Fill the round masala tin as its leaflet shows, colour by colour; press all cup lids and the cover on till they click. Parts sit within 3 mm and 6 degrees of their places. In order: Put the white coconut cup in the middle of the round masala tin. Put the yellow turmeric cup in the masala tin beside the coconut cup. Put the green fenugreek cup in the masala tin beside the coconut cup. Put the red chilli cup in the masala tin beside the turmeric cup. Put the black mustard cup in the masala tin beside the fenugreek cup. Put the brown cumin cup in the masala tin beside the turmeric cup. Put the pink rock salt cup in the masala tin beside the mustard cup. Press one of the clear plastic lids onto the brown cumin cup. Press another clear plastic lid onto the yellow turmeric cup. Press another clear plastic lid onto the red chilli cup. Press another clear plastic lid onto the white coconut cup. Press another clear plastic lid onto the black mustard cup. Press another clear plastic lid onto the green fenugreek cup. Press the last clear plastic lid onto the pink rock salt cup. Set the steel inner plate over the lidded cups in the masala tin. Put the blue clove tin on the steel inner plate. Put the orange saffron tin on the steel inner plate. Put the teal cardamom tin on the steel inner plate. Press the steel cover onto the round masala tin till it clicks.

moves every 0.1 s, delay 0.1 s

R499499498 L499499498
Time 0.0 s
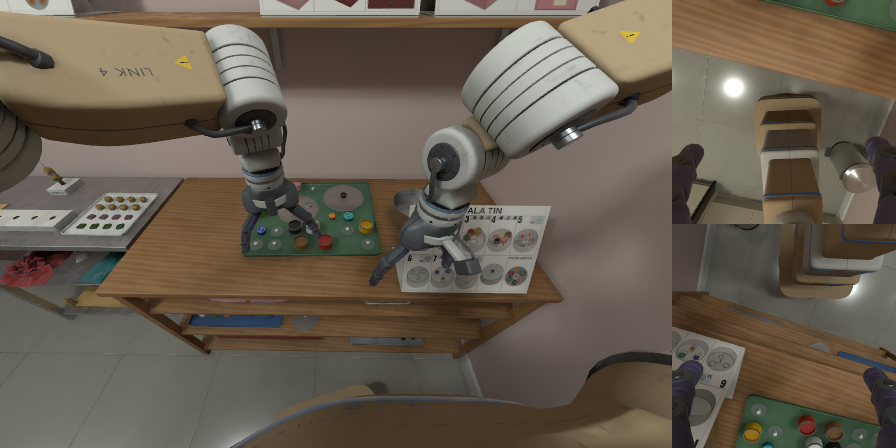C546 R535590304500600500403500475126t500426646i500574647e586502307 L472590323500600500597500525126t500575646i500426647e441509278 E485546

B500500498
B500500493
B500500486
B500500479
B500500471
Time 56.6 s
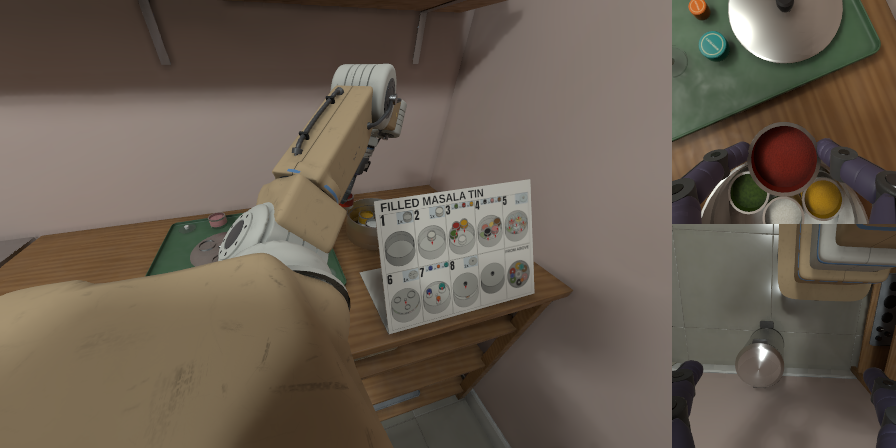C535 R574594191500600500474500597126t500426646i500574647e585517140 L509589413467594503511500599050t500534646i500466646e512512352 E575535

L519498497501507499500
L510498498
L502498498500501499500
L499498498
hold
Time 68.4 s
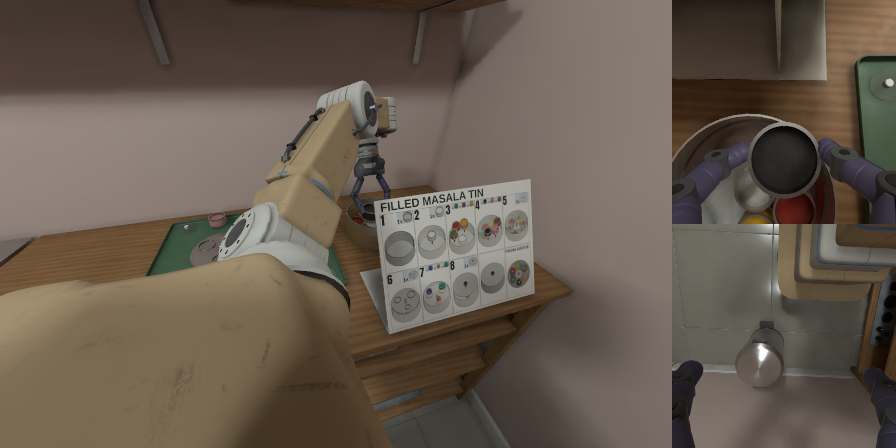C535 R574594191500600500474500596126t500426646i500574647e585517140 L530589393512591461405499468050t500534646i500467646e505519358 E575535

L521497503501495499500e506505500
L510498501501497499500
hold
hold
L499497499
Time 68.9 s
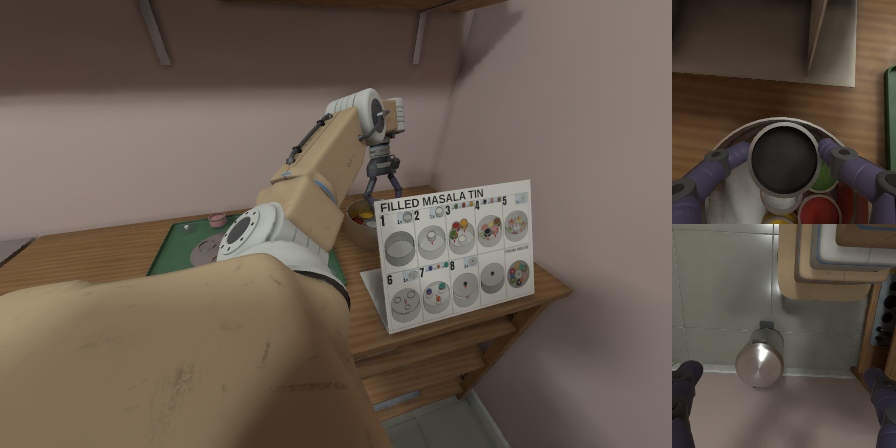C535 R574594191500600500474500596126t500426646i500574647e585517140 L538589394515591462407499462050t500534646i500467646e509522358 E575535

hold
hold
hold
hold
L499498497
L499497497
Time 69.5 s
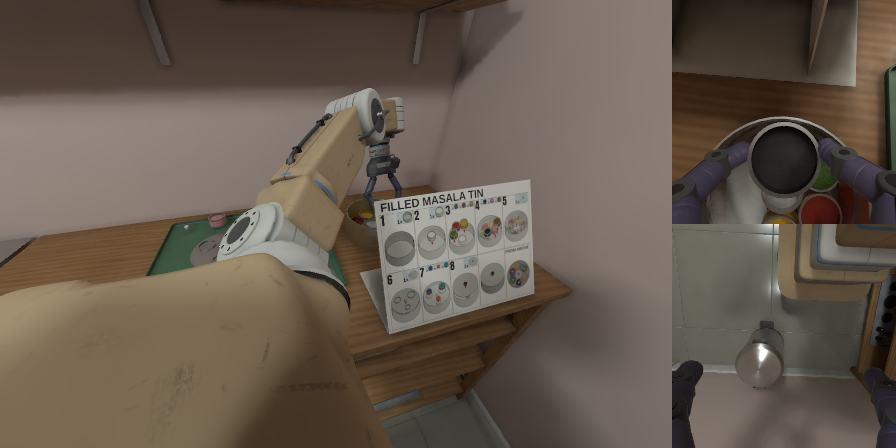C535 R574594191500600500474500596126t500426646i500574647e585517140 L538589395515591462407500462050t500534646i500467646e508522358 E575535

hold
hold
hold
L500509498
L501521498e496509505
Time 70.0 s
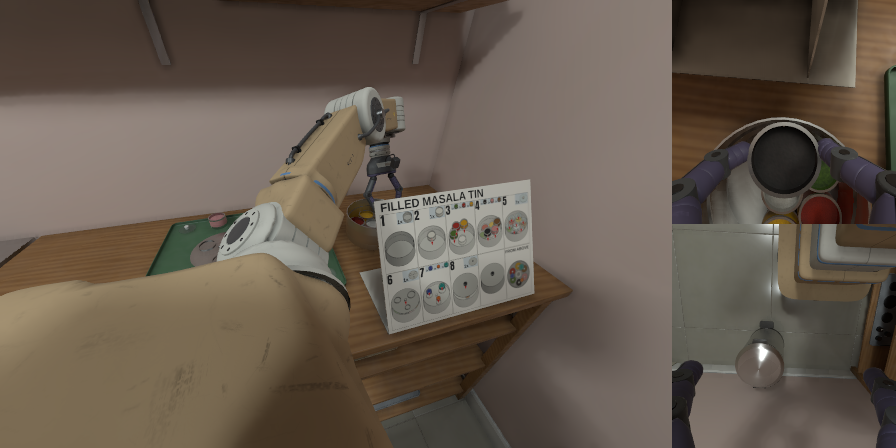C535 R574594191500600500474500596126t500426646i500574647e585517140 L538589394515591462407500462050t500534646i500467646e508521358 E575535

L500533499e492513507
L499539499e492517508
L499536499e494517506
L499529498e495514505
L499521498e497511502
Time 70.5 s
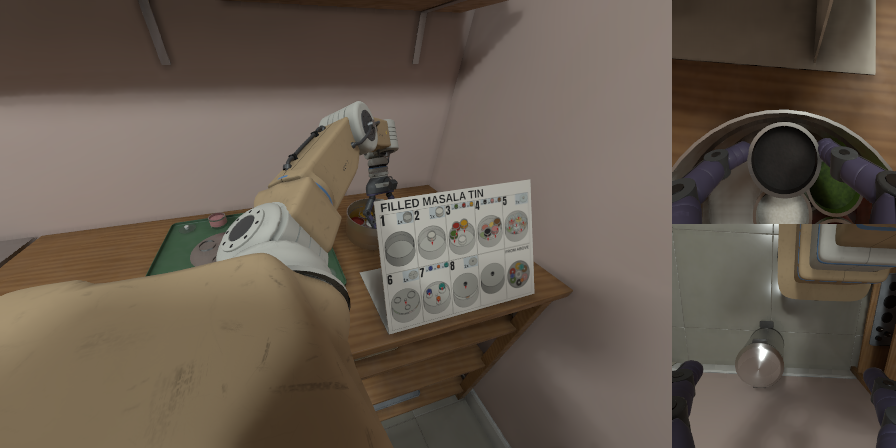C535 R574594191500600500474500596126t500426646i500574647e585517140 L538606394515591462407499462050t500534646i500467646e505528361 E575535

L499514498
L499508499
L499504499
hold
hold
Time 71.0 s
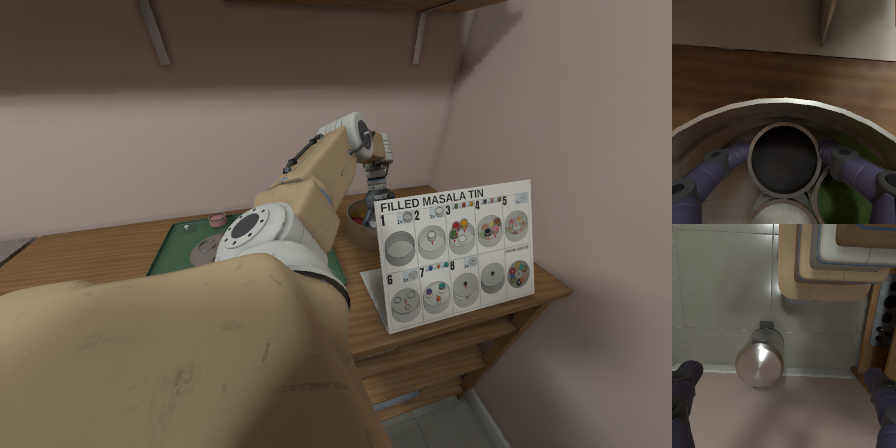C535 R574594191500600500474500596126t500426646i500574647e585517140 L538614394515591462407499462050t500534646i500467646e504532362 E575535

L499499498t500491499i500513498
Lt500497500i500505500
Lt500501500i500499500
Lt500503500i500497500
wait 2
L499496498i500499500
L499485498
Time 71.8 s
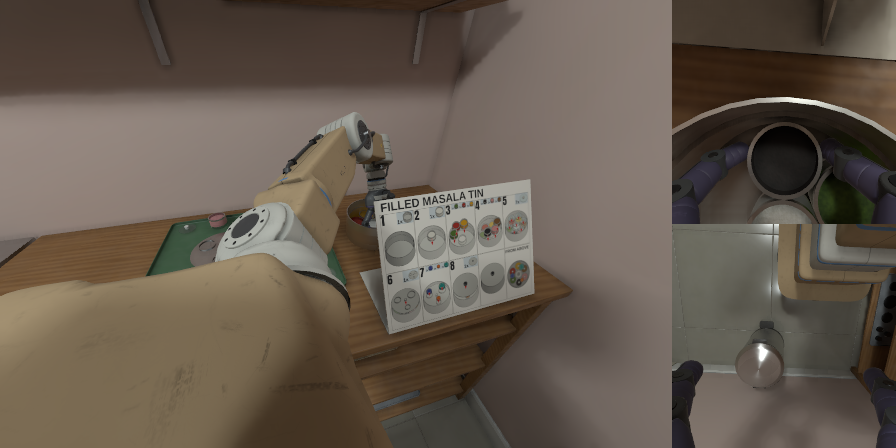C535 R574594191500600500474500596126t500426646i500574647e585517140 L538615394515591462407500462056t500537646i500464647e504532362 E575535

L499472498t500506500i500494500
L496460499500501500500t500507500i500492500
L490454499500502500500
L475461502500506500500
L459475504500511500500
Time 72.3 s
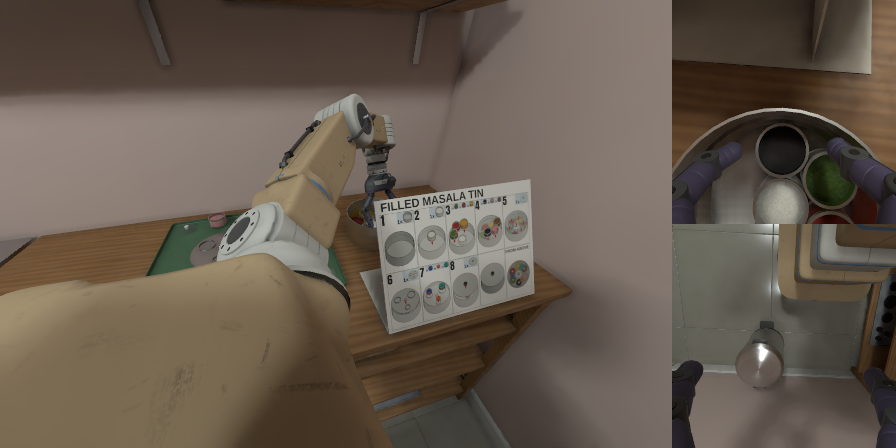C535 R574594191500600500474500596126t500426646i500574647e585517140 L537600395515591462407500463069t500543646i500457647e503523360 E575535

L449488504499513500500
L445495502499514501500
L445498499499514501500
L444499496500515501500
L445499493500515501500
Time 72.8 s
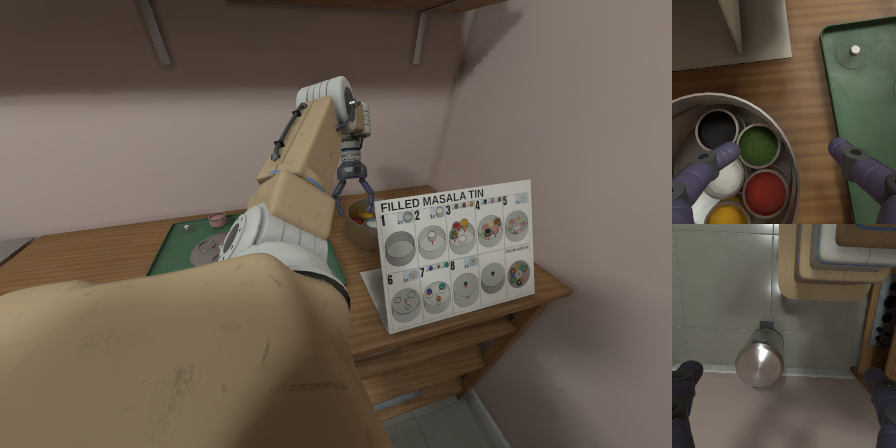C535 R574594191500600500474500596126t500426646i500574647e585517140 L512593397507591459401501484071t500544646i500456647e495517360 E575535

L446498490499515501500
L446498486499515501500
L447498484500515501500
L449498481500516501500
L450498477500516502500
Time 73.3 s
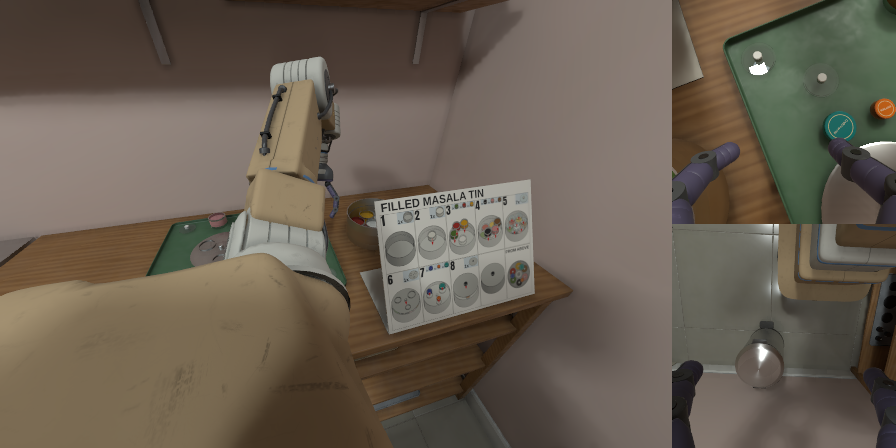C535 R575594191500600500474500597126t500426646i500574647e585517140 L483594392497591459401501510071t500544646i500456647e485509358 E575535

L452498474499516502500
L453498472499517501500e495480486
L454498468500517501500
L457498465500517501500
L460498463500517501500
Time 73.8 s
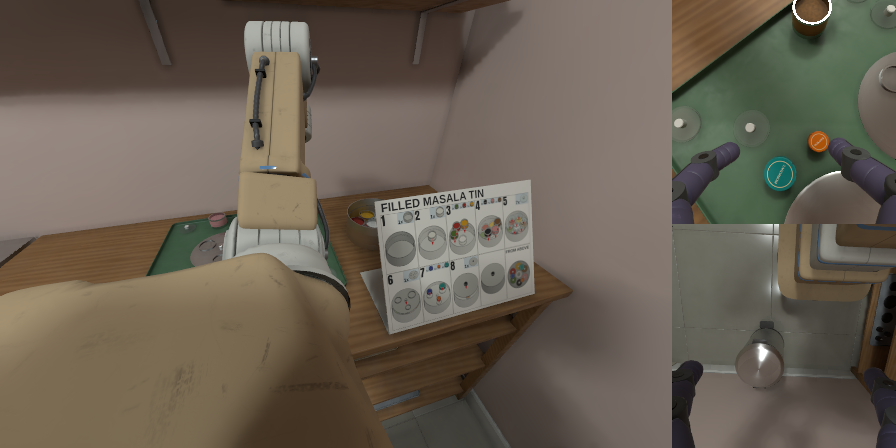C535 R575594191500600500474500597126t500426646i500574647e585517140 L458594379484591461408501539071t500544646i500456647e479498350 E575535

L463498460499517501500
L466498457499518501500
L469499457500518501500e511486485
L477499465500514501500e541500499
L487498474499510501500e554512510
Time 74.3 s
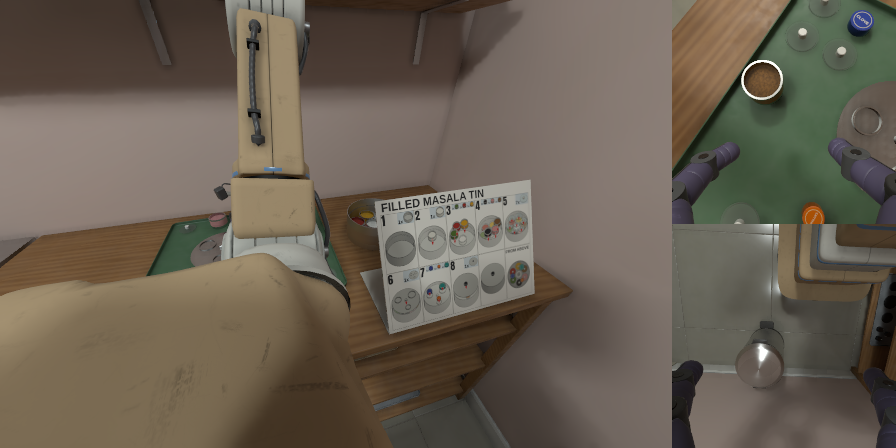C535 R575594191500600500474500597126t500426646i500574647e585517140 L439594358472590468425500566071t500544646i500456647e479488341 E575535

L492498480500507501500e540514510
L491499481500507500500e522510505
L490500478500508499500e514508504
L490504472500510499500e510507504
L490508470500511500500e504506505
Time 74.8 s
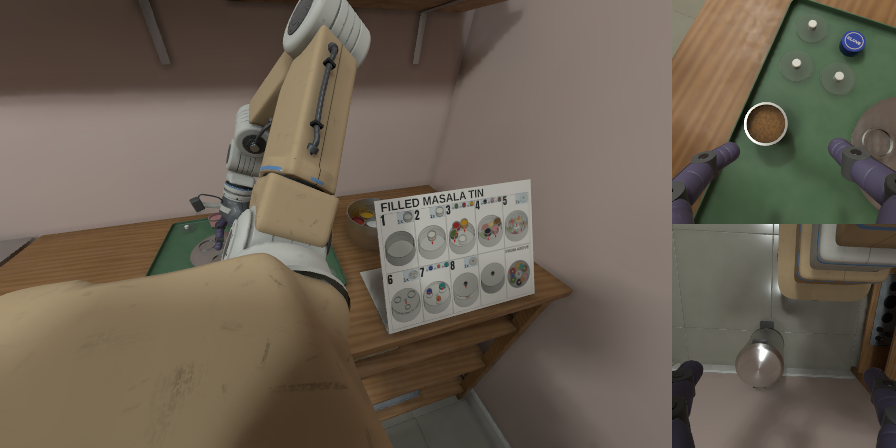C535 R575594191500600500474500596126t500426646i500574647e585517140 L433594346466590472437500578071t500544646i500456647e497494345 E575535

L493512478500508501500
L497512488500504500500
L499508494
hold
hold
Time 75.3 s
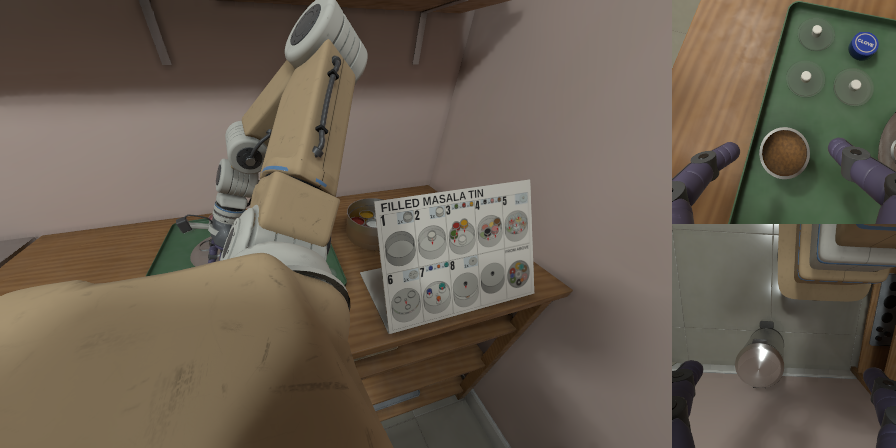C535 R575594191500600500474500596126t500426646i500574647e585517140 L430600337463590477447500585071t500544646i500456647e496497348 E575535

hold
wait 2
L499499500
hold
hold
L499501499
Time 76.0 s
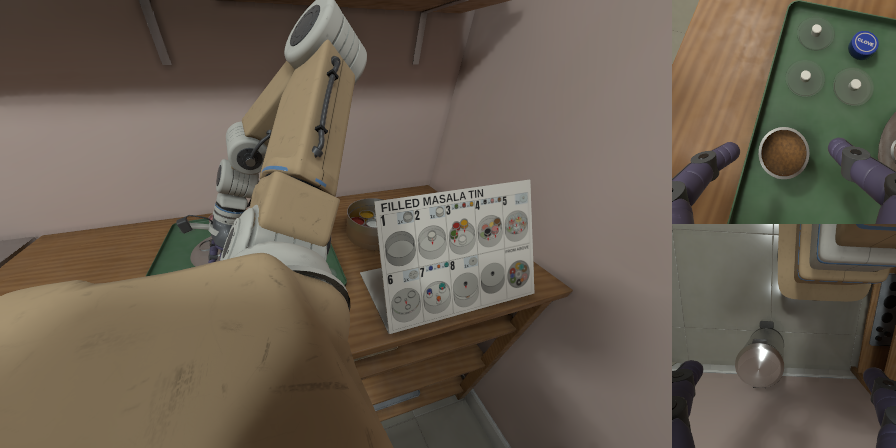C535 R575594191500600500474500596126t500426646i500574647e585517140 L430600337463590477446500584071t500544646i500456647e496497348 E575535

L500512498
L500524498
L500528499
L499525499t500496500i500505500
L500518499i500506500
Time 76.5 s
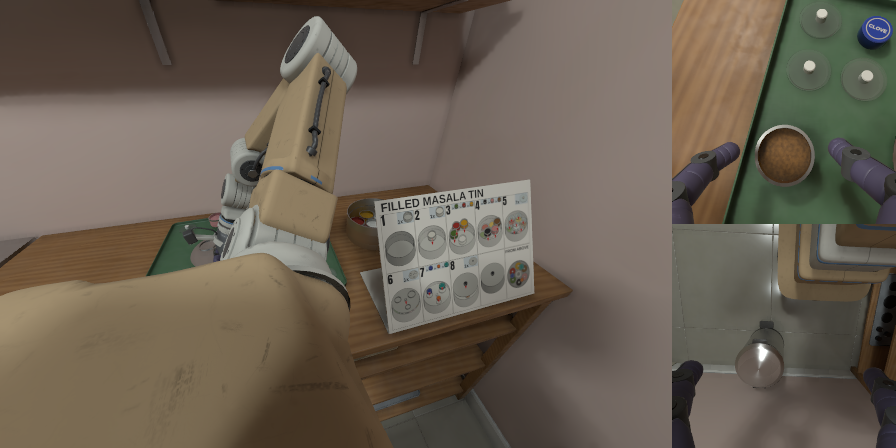C535 R575594191500600500474500596126t500426646i500574647e585517140 L430608337463590476446500584071t500544646i500456647e493502353 E575535

L499510498i500504500
L499503498t500496500i500506500
L499500499t500499500i500500501
Li500499500
Lt500495500i500505500
